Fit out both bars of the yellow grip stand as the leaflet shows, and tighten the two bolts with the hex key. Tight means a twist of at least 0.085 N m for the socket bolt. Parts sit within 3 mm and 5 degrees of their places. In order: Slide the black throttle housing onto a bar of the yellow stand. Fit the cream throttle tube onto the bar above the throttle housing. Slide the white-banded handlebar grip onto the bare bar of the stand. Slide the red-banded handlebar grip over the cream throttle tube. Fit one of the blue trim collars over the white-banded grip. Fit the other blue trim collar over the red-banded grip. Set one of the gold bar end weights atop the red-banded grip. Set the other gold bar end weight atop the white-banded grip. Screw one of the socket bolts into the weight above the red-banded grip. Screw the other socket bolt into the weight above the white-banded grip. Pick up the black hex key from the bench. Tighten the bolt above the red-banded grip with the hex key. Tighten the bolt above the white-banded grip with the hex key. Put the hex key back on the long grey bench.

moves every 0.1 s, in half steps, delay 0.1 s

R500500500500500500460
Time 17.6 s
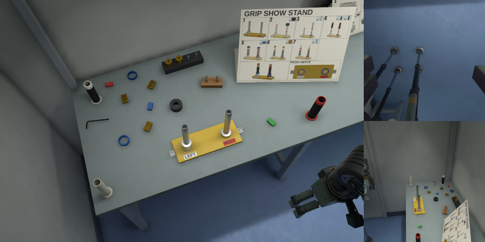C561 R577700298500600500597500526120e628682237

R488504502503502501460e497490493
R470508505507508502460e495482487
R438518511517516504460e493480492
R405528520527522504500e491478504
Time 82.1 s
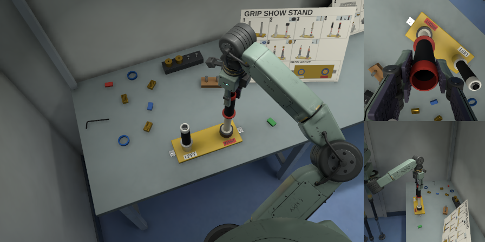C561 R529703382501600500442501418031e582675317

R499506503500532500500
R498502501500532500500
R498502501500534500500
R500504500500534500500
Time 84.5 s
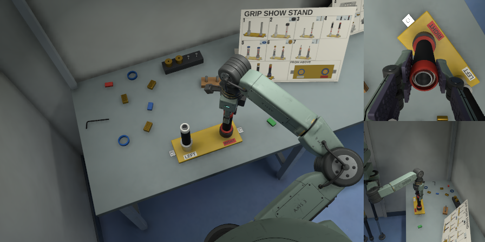C561 R529732382501600500466501406031e589690317

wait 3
R498504501
R500502500
R503502501
R504502500
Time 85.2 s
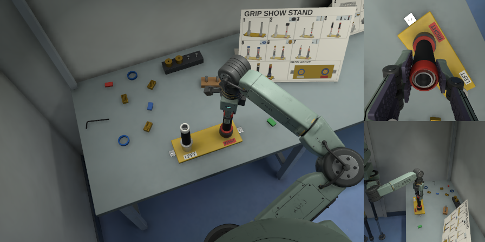C561 R529732382501600501472501404031e589687316

hold
R504502500
R504502500
hold
hold
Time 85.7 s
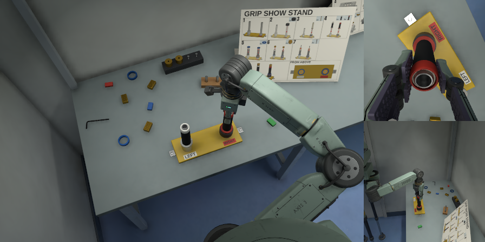C561 R529732382500600501472501404031e589688316

R503502501
R500502500
R498502501
hold
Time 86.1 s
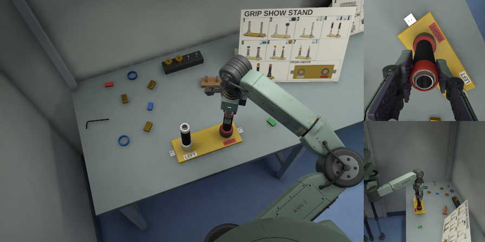C561 R529732382500600500472500404031e589688316

R498500501
hold
hold
hold
R500500500500500500518
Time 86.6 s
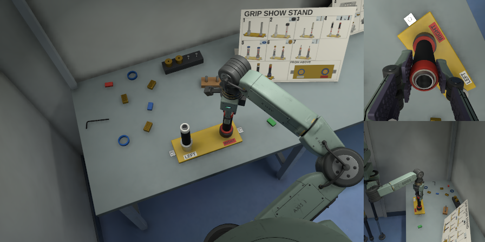C561 R529733382501600500472501404031e589688316

hold
hold
hold
hold
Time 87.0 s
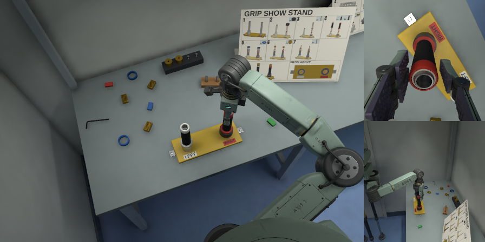C561 R529733382501600500472501404046e589688316

hold
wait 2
R500486500
R500466500
R500436500
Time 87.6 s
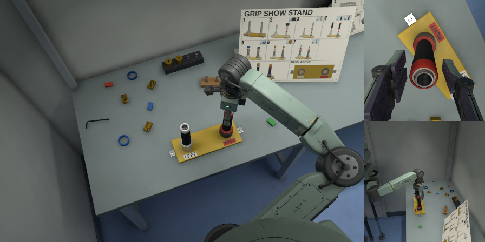C561 R529731382501600500472501404049e589687316

R496416501500498500500
R484420508500488500500
R464442518500476500517
R434484534500458500500
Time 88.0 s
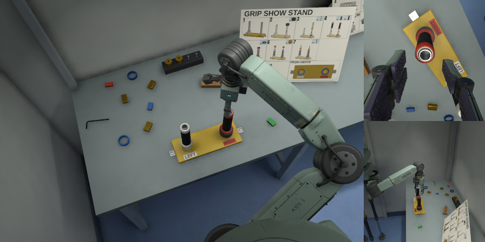C561 R527715383500600501477501403049e585681317

R407520549499442498500
R391544557500432500500
R386550555500430500500
R386552542500430500500
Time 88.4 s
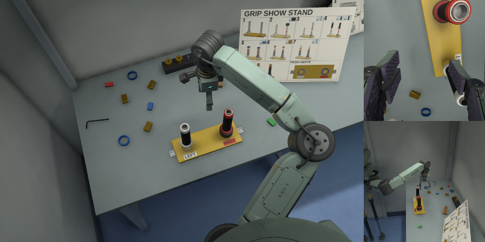C561 R508719393500600500518500402066e573682331

R381554529500428500500
R378556513501430502500
R376556501501428502500
R374556496503428501500
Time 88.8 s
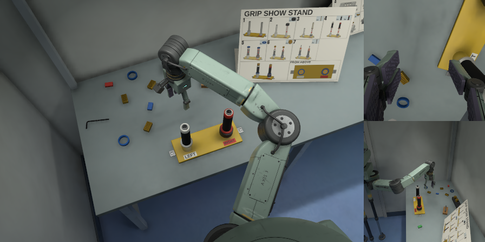C561 R484730398501600499563499422066e556689345

R377556492501430502500
R379554483501430502500
R384552472501430502500
R388550456501428502500
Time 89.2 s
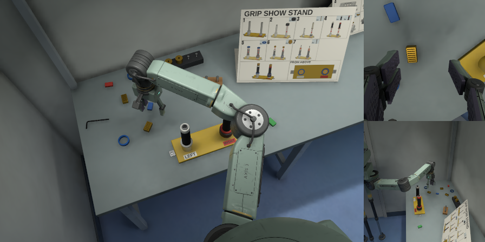C561 R458741396501600499593499463066e538696353

R389550442501428502500
R393548434501430502500
R403544439501438502500
R425534452501450502500
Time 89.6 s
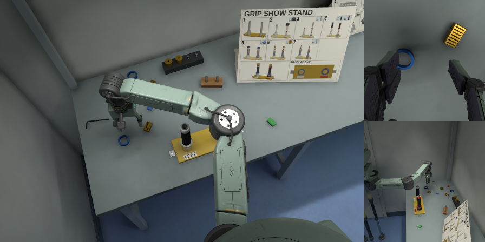C561 R436751384501600500599500512066e523701356

R452522470500468500500
R478510487500486500500
hold
R500500500501500502500
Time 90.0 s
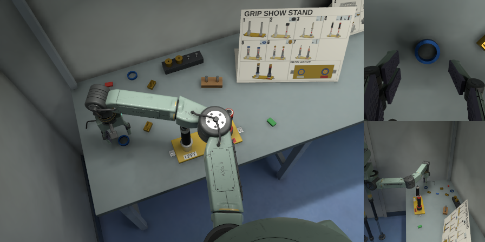C561 R427755379501600500595499532066e514704357

hold
hold
R503502503
R506506504
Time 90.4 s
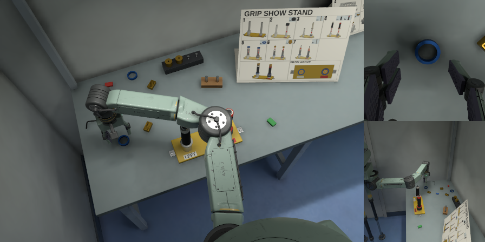C561 R427755379500600500595500532066e514704357

R508522503
R507538502498500501500
R504548500
R501546502
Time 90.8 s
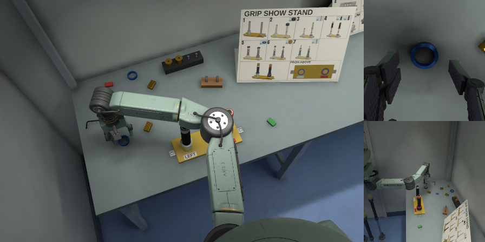C561 R429761379500600499595500532066e516706357

R501534502
R500522500
R500510500
hold
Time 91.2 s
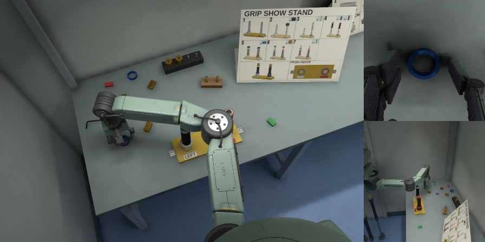C561 R429767380500600499595500532066e516710358

R500500500
hold
R500498500500500500460
R500498500500500500460
R500500500500500500460
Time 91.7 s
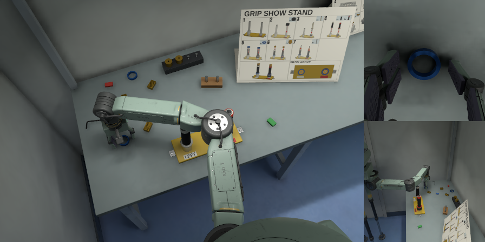C561 R429767380500600499595500532064e516710358

R500500500500500500460
R500500500500500500460
R500500500500500500460
R500500500500500500490
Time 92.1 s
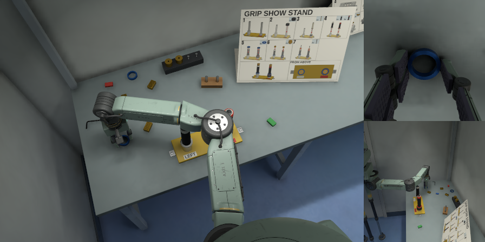C561 R429767380500600499595500532043e516710358

R500500500500500500490
R500500500500500500490
hold
hold
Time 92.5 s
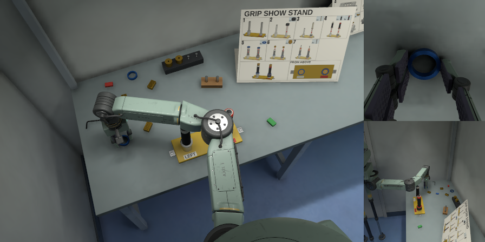C561 R429767380500600499595500532043e516710358

hold
R500488500
R504472499
R516448498
R532430494
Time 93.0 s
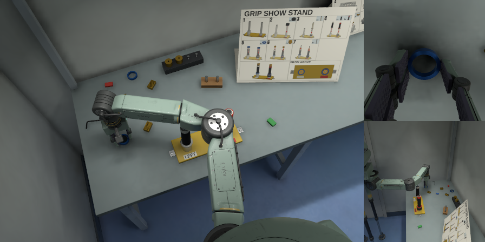C561 R429764379500600499595500532043e516708357

R554420490
R573418484
R587416481
R589416480499500498500e580438475
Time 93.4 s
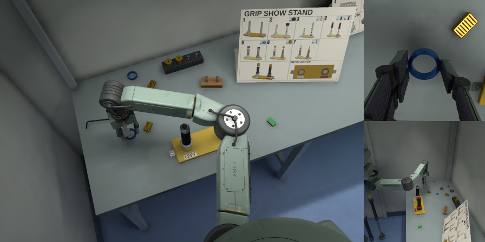C561 R441747377499600500595501532043e526701356

R592416481e580434469
R592416481
R591418480
R589418480
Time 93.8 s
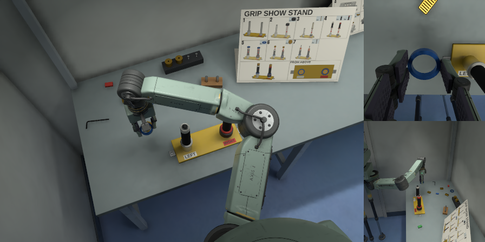C561 R459730373499600500595500532043e543690350

R585422482499500498500
R578428485
R560446488
R539464491
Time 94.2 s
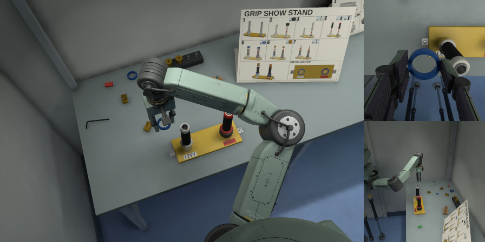C561 R476714369500600500595500532043e556683343

R518486497
R506494500
hold
hold
R509506501
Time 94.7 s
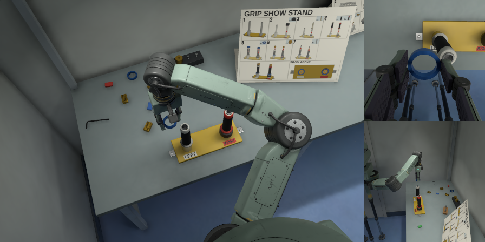C561 R480711368500600500595500532043e559682341

R520514503e523504489
R538524504501502502500e542494471
R551532504e552494463
R548536503
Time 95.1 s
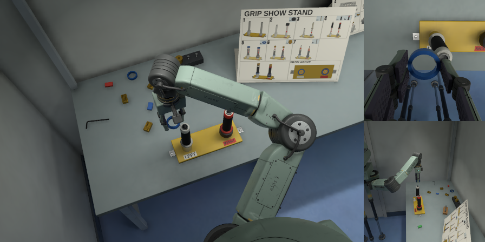C561 R484714369500600500595500532043e564682338

R533534502
R516528502
R504516500
R501506502
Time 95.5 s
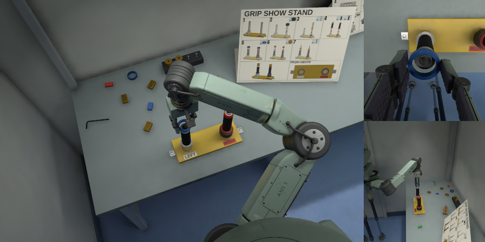C561 R491721369499600500595500531043e571685334

hold
hold
hold
R500502500500506500500
R500508500500520500500
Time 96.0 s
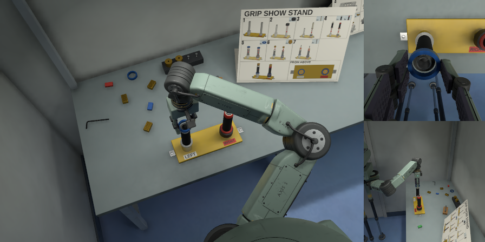C561 R491722369500600500595500531043e571685334

R500510500499530498500
R499508498499534498500
R499504496500532500500
R499504498501534502500
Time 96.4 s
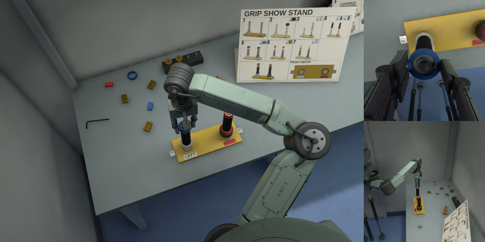C561 R491723369500600500599500514043e571683333

R502504499500534500500
R502504499500532500500
R500504500500532500500
R501504502500534500500
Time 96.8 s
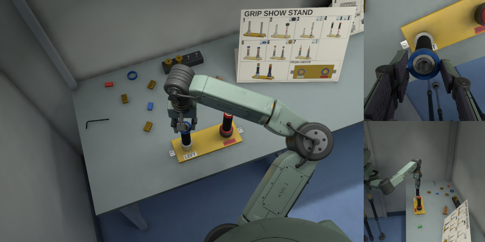C561 R491724369500600500599500490043e572681332

R501504502500534500500
R500504500500532500500
R497504499500532500500
R500502500500532500500
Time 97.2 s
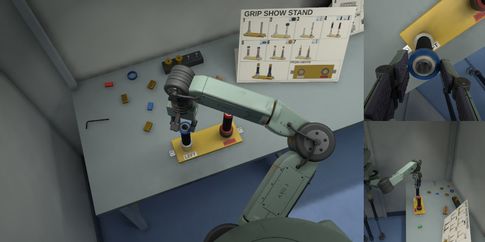C561 R491725369500600500594500467043e572679331

R500502500500526500500
R500500500500514500500
hold
R500500500
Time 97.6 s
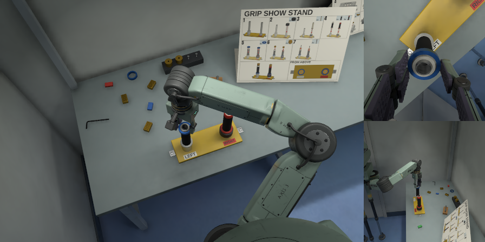C561 R491726369500600500587500450043e571677330

hold
R500504500
R500512500
R500526500
R500540500
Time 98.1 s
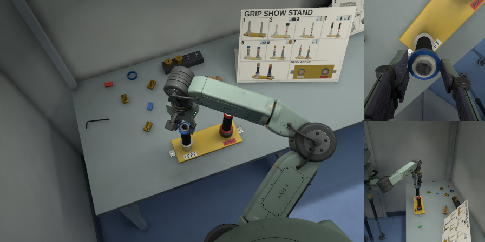C561 R491727369500600500587500451043e571678330

R500554500
R499562498
R500562500
R500558500
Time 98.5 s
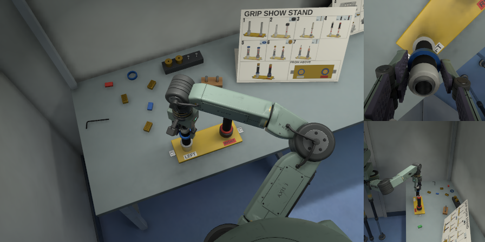C561 R491737369501600500587499451043e573682331

R500546500
R500532500
R499518498507500497500
R499506496518500491500
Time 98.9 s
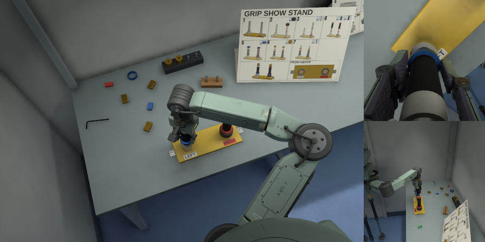C561 R491747369501600500587500451043e574687333

R498502494526500485500e491490504
R496500495532500483500e486492508
R496500495533500481500e481488512
R498500494533500481500e474492516
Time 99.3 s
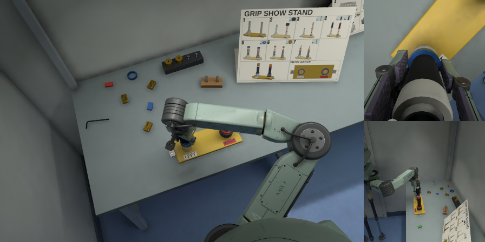C561 R491748368509598517587500450043e572684333

R498502494533500481500e471492518
R499502496533500481500
R499502496531500481500
R499500496528500485500
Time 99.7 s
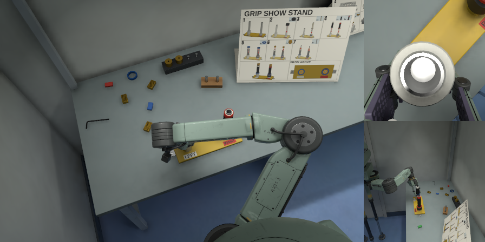C561 R490748368522589539587500450043e566682336

R499504496518500491500
R499510498
R500514500496500501500
R500520500491500504500
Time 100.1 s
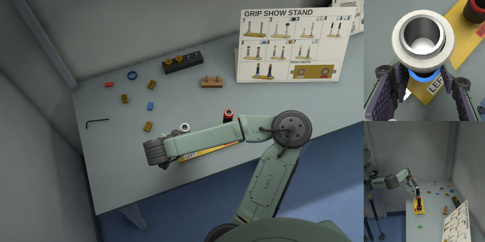C561 R490749367529581551587500451043e560677338

R501518502491500504500
R500510500493500505500
R500506500
hold
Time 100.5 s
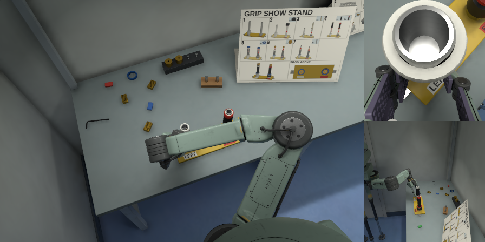C561 R490752367527584547587500451043e562680338

hold
R500500500
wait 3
R500500500500500500518
hold
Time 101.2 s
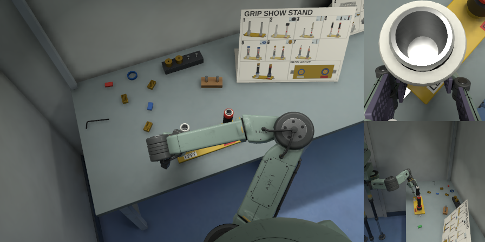C561 R490752367526585546587500450043e562680338

hold
hold
hold
hold
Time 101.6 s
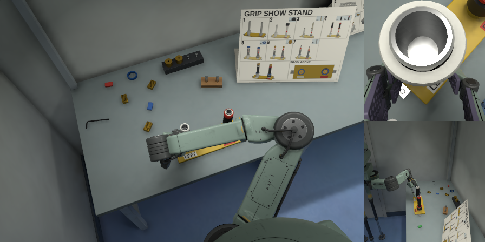C561 R490752367526585546587500450061e562680338

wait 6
R497488493
R491474482
R484446470
R476426460
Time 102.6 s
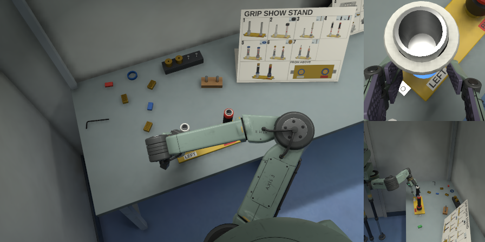C561 R489750366526585546587500450061e562679338

R462422459496504501500
R446428465493512503505
R420454486487524510500
R393480505480534514500
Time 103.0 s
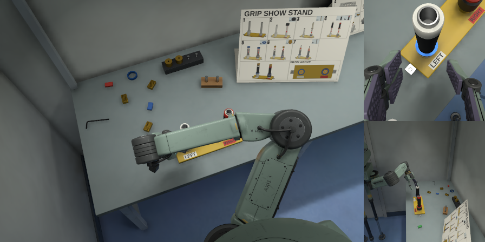C561 R482735358526586544585501448062e555671337

R375496516476540520500
R364502521476544527500
R366504524479544530500
R362506526480546531500
